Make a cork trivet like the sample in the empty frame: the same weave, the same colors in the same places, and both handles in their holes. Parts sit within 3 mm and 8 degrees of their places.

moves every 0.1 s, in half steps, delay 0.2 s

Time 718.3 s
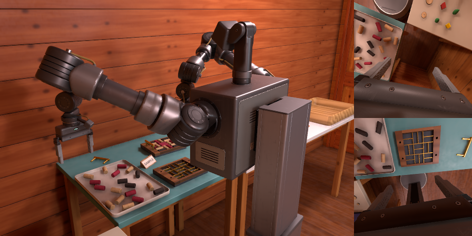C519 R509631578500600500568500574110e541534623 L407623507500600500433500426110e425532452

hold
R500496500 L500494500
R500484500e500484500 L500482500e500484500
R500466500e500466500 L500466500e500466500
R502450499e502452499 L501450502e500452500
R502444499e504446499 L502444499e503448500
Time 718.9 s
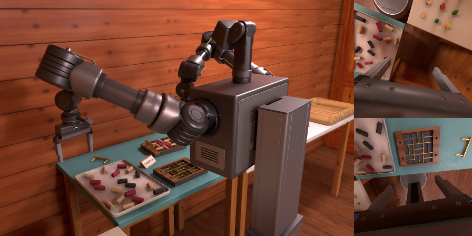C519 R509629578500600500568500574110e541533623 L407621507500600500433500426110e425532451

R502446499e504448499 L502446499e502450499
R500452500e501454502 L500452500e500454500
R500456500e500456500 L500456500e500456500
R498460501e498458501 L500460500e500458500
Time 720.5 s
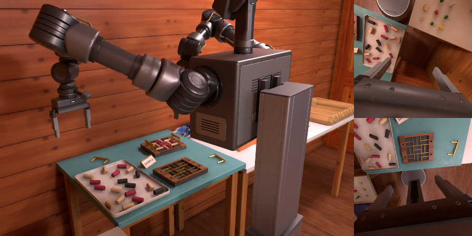C519 R509606578500600500568500574110e541509623 L407598507500600500432500426110e425507452

L499500506 B512500455
B516499442
R503502510 L500500513 B518499434
B519499431
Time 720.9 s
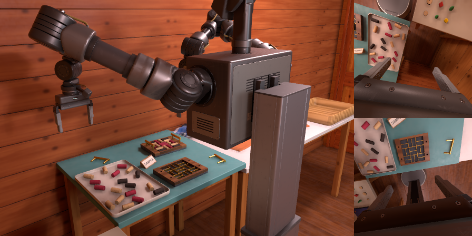C519 R515606586500600500576500565110e552509628 L406598528500600500424500435110e417507471

L504498502 B519499431
B516499438
B513499448
L499498493 B510499463
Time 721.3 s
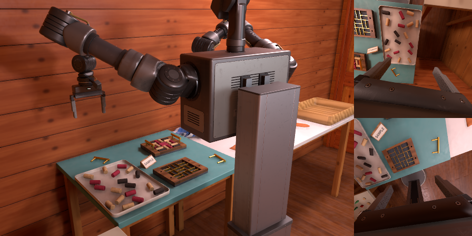C519 R529607602500600500587500549110e573509634 L410598566500600500413500450110e410507507

R499498496 B506500482
hold
R495498494 L496500493
hold
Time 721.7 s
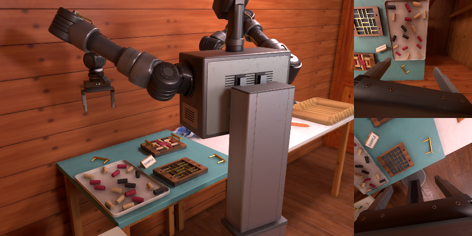C519 R534607606500600500590501543110e580509635 L413598579500600500410499457110e409507520

hold
R503500503
hold
hold
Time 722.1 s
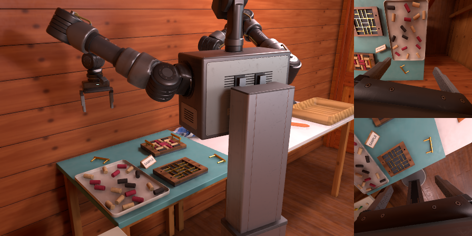C519 R533606605500600500590500543110e580509635 L412598577500600500410500457110e409507519

hold
hold
R516500507500504500500
R535500518500508500500
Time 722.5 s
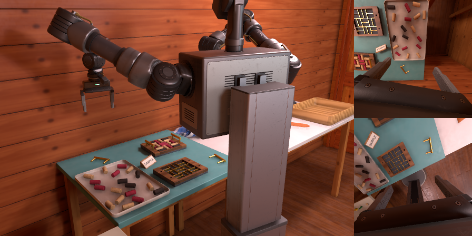C519 R534606605500600500590500543110e580509635 L412598578500600500410500457110e409507519

R558500530500518500500
R572500537500528500500
R576500539500532500500
R570500536500530500500
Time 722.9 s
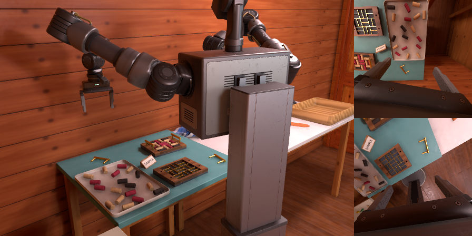C519 R543606610500600500594500533110e590510639 L412598578500600500410500457110e409507519

R557500526500522500500e563502505
R541500518500512500500e547498500
R522500511
hold
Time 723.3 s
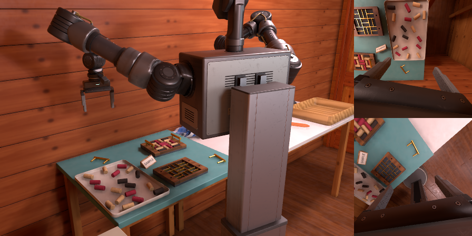C519 R555607616499600500598501518110e604510640 L413598578500600500410500457110e409507519

hold
hold
hold
L495496497500498500500
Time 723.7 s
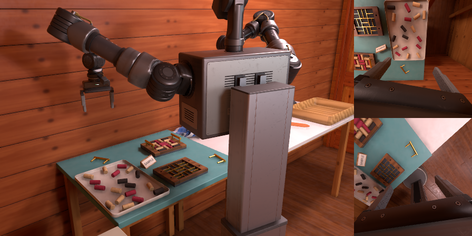C519 R556607616499600500598501518110e606510641 L412598578500600500410500457110e409507519

L486494489503496500500
L472490479503494500500
L463486468504492499500
L453484458507488499500
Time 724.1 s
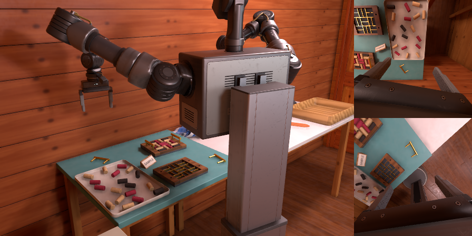C519 R556607616499600500598501518110e606510641 L410597576500600501411500455110e408508516

L448484449509486498500e489506426
L444486440509484498500e490510418
L447490435509484495500e489518411
L449500428512482493500e487534402
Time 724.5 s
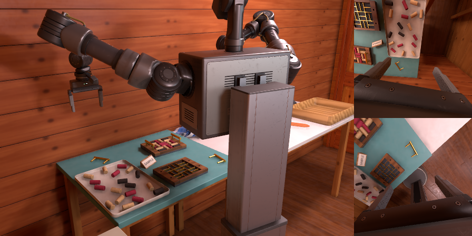C519 R556607616499600500598501518110e606510641 L400594566501600506415504447110e405509502

L451510424512482490500e487546399
L454522424512484490500e490558402
L461536426512486490500e492568408
L467554431512488490500e494582414
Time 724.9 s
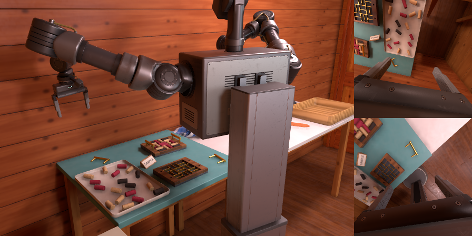C519 R556607616499600500598501518110e606510641 L390595552506599515423514438110e403518483

L473568439511490488500e496588429
L478582448508492491500e497592443
L484594459506494492500e498592460
L493606469503498495500
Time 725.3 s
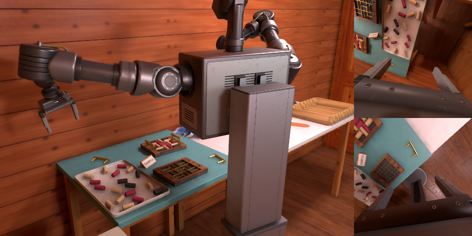C519 R556607616499600500598501518110e606510641 L384608539512596524429525434110e402535468

Re500500500 L502612483502504496500e497596490
L512614496500510497500e492596506
L522614511497514497500e496592521
L533610527496520498500e493590542
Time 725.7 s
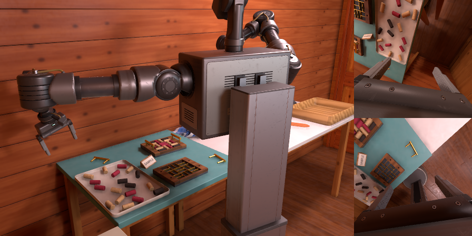C519 R556607616499600500598501518110e606510641 L384630535516595525429529436110e401554465

L540604542496524501500e495586553
R501500502 L542594551496528501500e495574563
L544582560495532504500e496562571
L541566562495534507500e495548579
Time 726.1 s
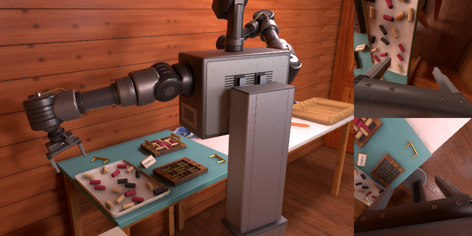C519 R556607616500600500598501518110e606510641 L391651542521596520420528448110e400571475

L537558565495536509500e496538583
L532544564494536512500e497526585
L525534562493536514500e499516584
L518524560494534515500e500508582
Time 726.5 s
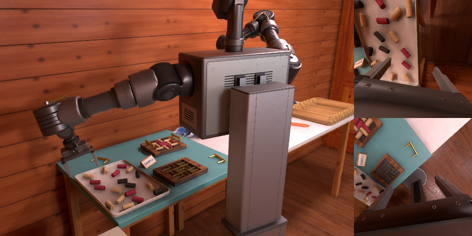C519 R556606616499600500598501518110e606510640 L398663555519597512408522468110e400579491

L510516554494532515500e501502577
L505506550495530517500e503498570
L501502546495528517500e503494564
L498498538494524515500e504490556
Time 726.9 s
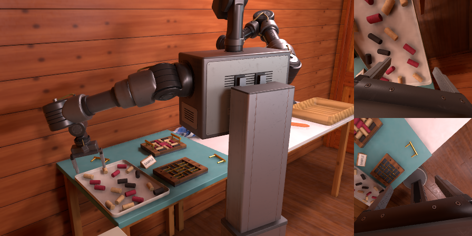C519 R556607616500600500598501518110e606510640 L401666566511599504401511489110e400580506

L496496529496518514500e503488544
L495494525498514510500e502488534
L495496519499512508500e502490524
L498498510
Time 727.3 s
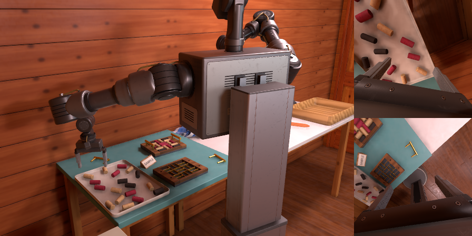C519 R556606616499600500598501518110e606510641 L400666573502600501400502503110e400578516

L500498503
L500498500498500501500
hold
hold
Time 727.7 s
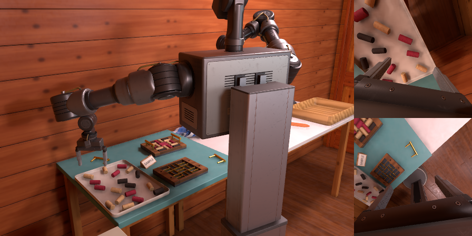C519 R556606616499600500598501518110e606510641 L400665574500600500400500506110e401577518

hold
L500518500500500500460e501500504
L500538500500500500460e504506507
L502556499500500500460e507516512
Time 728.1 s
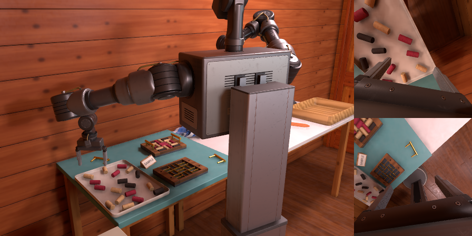C519 R556606616499600500598501518110e606510641 L400666574500600500400500506108e401577518

L500562500500500500463
L500558500
L500546500
L500528500
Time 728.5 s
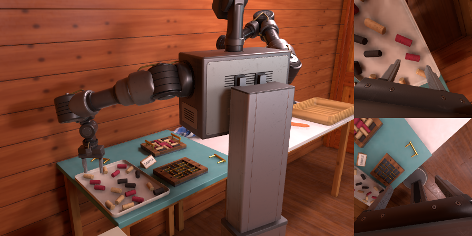C519 R556606616499600500598501518110e606510641 L400678574500600499400500506056e403581521

L502514499
hold
hold
hold
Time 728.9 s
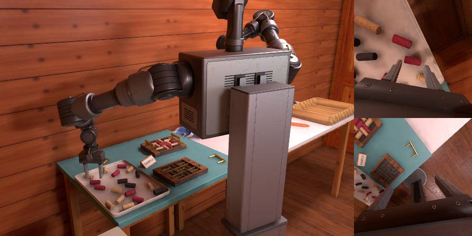C519 R556606616499600500598501518110e606510641 L400682574500600500400500506056e404583521

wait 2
L502510499502498499500
L502522496502496499500
L502528496
L500522497500498500460
L500512500500500500460
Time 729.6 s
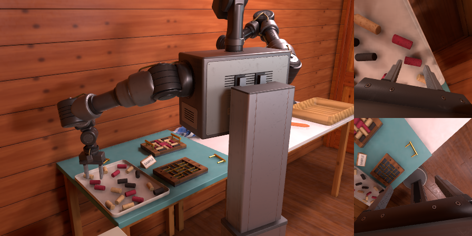C519 R556606616499600500598501518110e606510641 L400684574500600500400500504056e404585521

L500504500500500500460
L500500500498500501460
L500496500500500500490
L500478500500500500490
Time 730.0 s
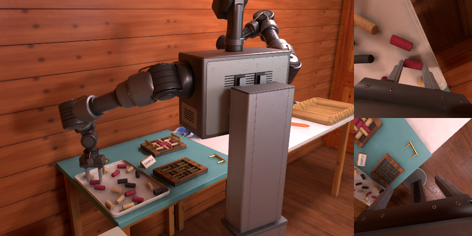C519 R556606616499600500598501518110e606510641 L400686574500600500400500504047e405586522

L506458501500500500490
L522444505500502500500
L543444509500508500500
L573454513500516500500
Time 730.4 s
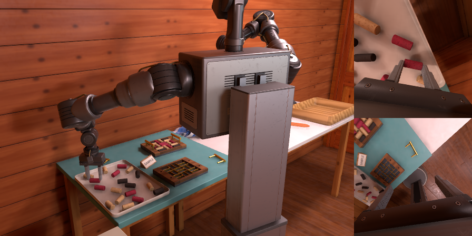C519 R556606616500600500598501518110e606510641 L401681574500600500400500504047e403583520

L598466518500524500500e503492523
L619482522499532498500e509492542
L625492524499538498500e517494561
L634498525500542500500e524492576
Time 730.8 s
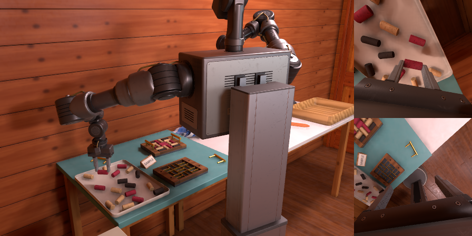C519 R556606616500600500598501518110e606510641 L416673577500600501401500516047e403581524

L634498525500542500500e532488590
L633500523500542500500e540492594
L631500525499542498500e550500596
L630500523499540498500e561496600
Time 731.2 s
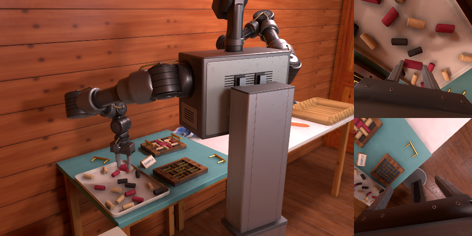C519 R556606616500600500598500518110e606510641 L442672582500600501410499543047e409579540

L631500525500540500500e569498601
L631500525500538500500e582492604
L624504523500534500500e587498594
L607506521500524500500e580502576
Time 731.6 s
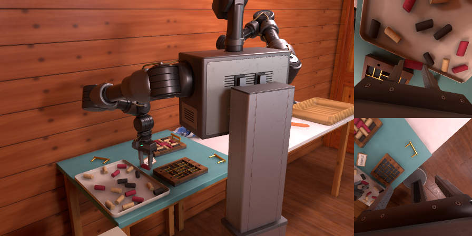C519 R556606616500600500598500518110e606510641 L467673587500600500425500566047e423579560

L591512516500514500500
L560518510
L536524507
L514520501
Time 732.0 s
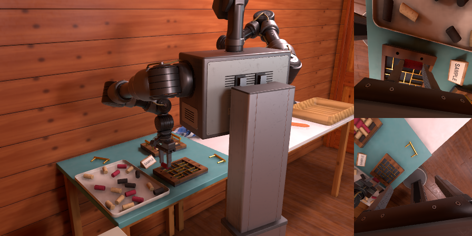C519 R556607616499600500598501518110e606510640 L488674590500600500435500576047e437581572

L506512501
L500506500
hold
hold
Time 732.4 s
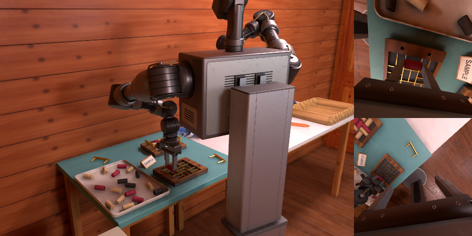C519 R556606616499600500598501518110e606510640 L491678591500600500435500576047e439583573

hold
hold
L497508500
L494516499
L494524499
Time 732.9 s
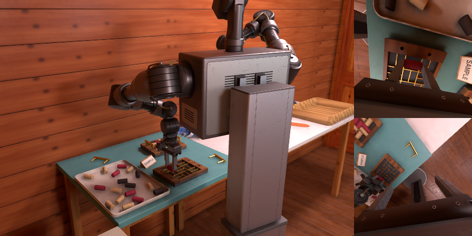C519 R556606616499600500598501518110e606510640 L491678591500600500435500576047e439583572

L498524501
L500524500
L500522500
L500518500
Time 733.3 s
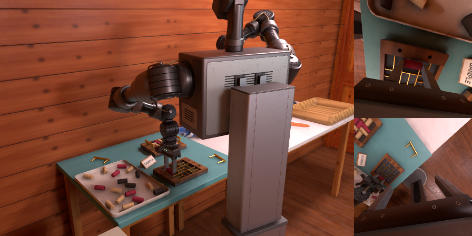C519 R556606616499600500598501518110e606510640 L490683591500600500435500576047e439586571

L499518498
hold
hold
hold
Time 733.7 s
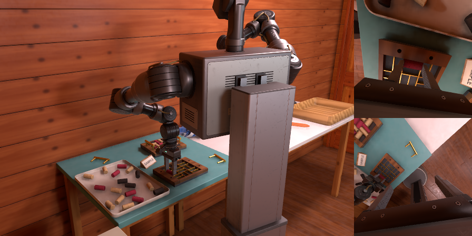C519 R556606616499600500598501518110e606510641 L490684591500600501435499576047e440588571

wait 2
L499506498
L499500498499498498510
L499500498499498498508
hold
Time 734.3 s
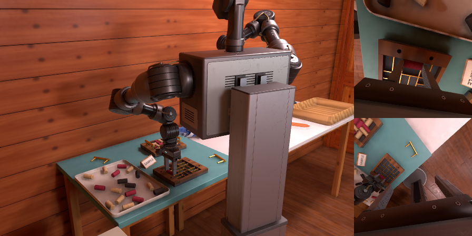C519 R556606616499600500598501518110e606510641 L490684591500600500435499576047e440588571

hold
L500496500
L500486500
L500478500500502500469
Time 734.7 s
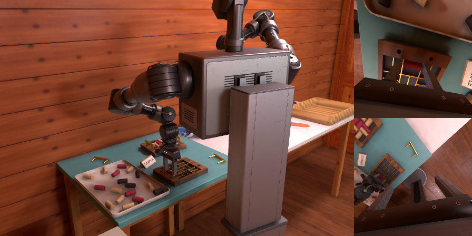C519 R556606616499600500598501518110e606510640 L490685591500600500435500576055e440588571

L500482500
hold
hold
L500502500
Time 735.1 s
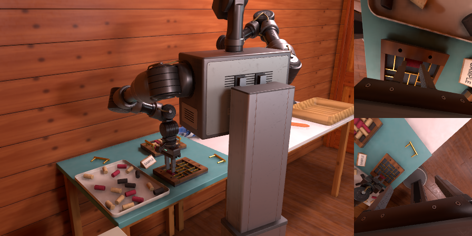C519 R556606616499600500598501518110e606510640 L490681591500600500435500576024e439586571

L500510500
L500520500
L500528500
L500528500
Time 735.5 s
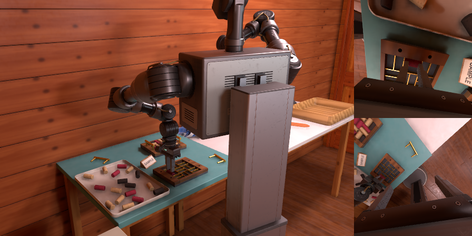C519 R556606616499600500598501518110e606510640 L490683591500600500436500576024e439587571

L500528500
hold
hold
L499510498
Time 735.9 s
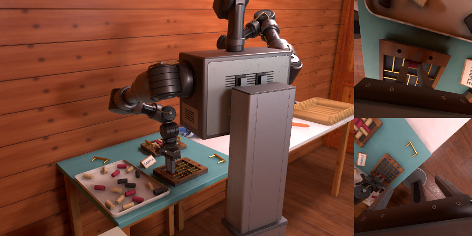C519 R556606615499600500598501518110e606510641 L490684591500600501435500576024e440587571

L499494498e498490504
L497482497
L495472494500500500532
L485478479500502500500
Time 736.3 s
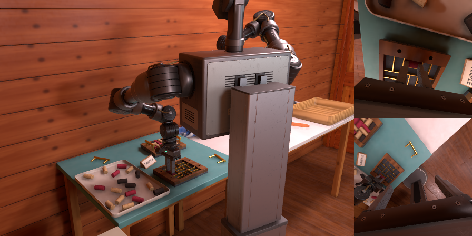C519 R556607617499600500598501518110e606510640 L490683591500600500436500576024e439586571

L472488463500506500500
L457496445500514500500
L446498433500524500500
L436500421500530500500
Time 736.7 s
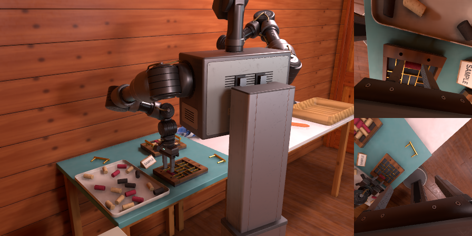C519 R556606616499600500598501518110e606510640 L486679586500600500437500578056e433584567

L433500415500532500500e430488433
L440498420500526500500
L451500437500518500500
L465504457500510500500
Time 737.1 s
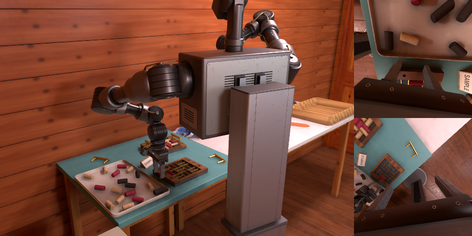C519 R556606617499600500598501518110e606510640 L475679573500600500452500588056e423583558

L479510474
L490510488
L496508495
L500504500
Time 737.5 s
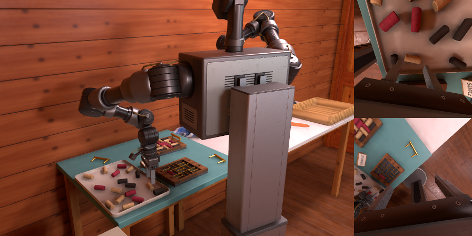C519 R556606616499600500598501518110e606510640 L467680563500600501460500592056e415583548

hold
hold
hold
hold
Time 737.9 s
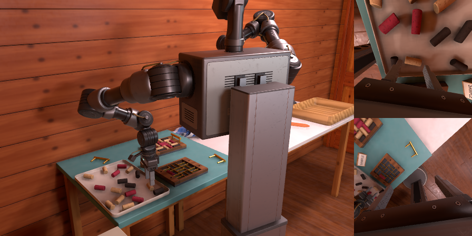C519 R556606616499600500598501518110e606510640 L467681563500600500460500592056e415583547

L500514500
L500524500
L500528500
L500522500500498500460
L502514499500498500460
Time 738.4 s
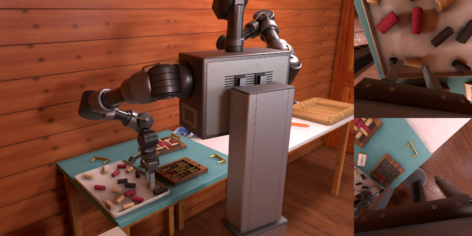C519 R556606616499600500598501518110e606510640 L467685563500600500460500592056e415585547

L500504500500500500460
L500502500500500500490
L500498500500500500490
L501478502500500500490
L505456506500498500500
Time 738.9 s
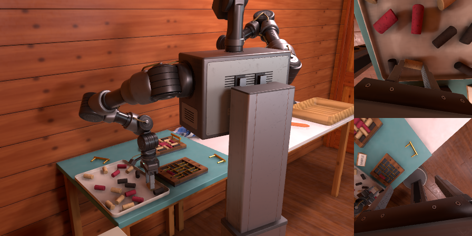C519 R556606616499600500598501518110e606510640 L467686563500600500459500591047e416586546

L516442520500494500500
L532444536498490501500e524460558
L552456561498484501500
L569468581498478501500
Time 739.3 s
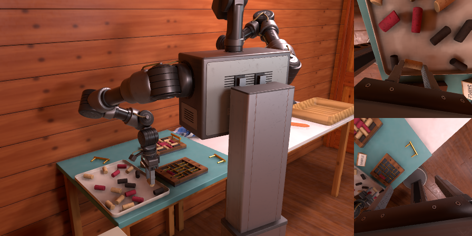C519 R556606616500600500598500518110e606510640 L469678565500600501457500590047e417581552

L581484596500472500500
L584496599500472500500
L576506590502478499500
L565512573502484499500e573506551
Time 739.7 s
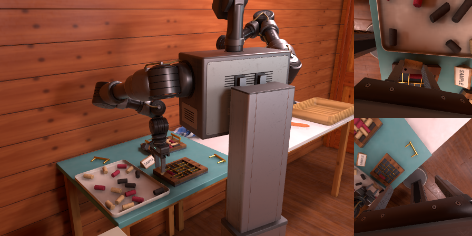C519 R556607617499600500598501518110e606510641 L483672581500600500443500582047e432579569

L542520548e552508532
L524524529500496500500e534514516
L510522512
L503514503
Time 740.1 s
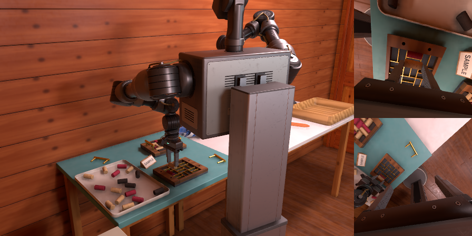C519 R556606616499600500598501518110e606510641 L494675594500600500436500576047e443581576

hold
hold
L500500500
hold
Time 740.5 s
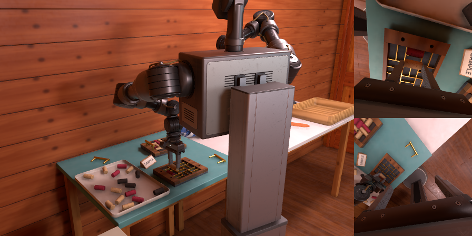C519 R556606616499600500598501518110e606510641 L495678595500600500435500576047e444582576

hold
hold
L500508500
L500516500
L502522499
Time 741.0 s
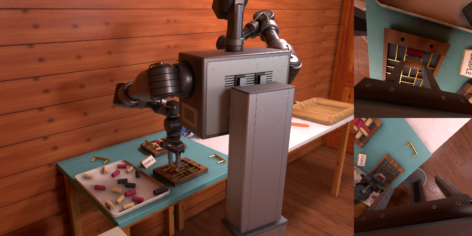C519 R556606616499600500598501518110e606510641 L495678595500600500435501576047e444583576

L501524502
L501524502
L500522500
L499518498
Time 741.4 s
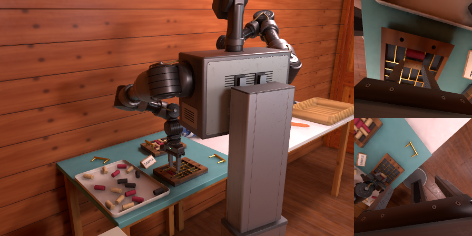C519 R556606616499600500598501518110e606510641 L495683595500600499435501576047e445586575

L500516500
hold
L500512500500498500500
hold
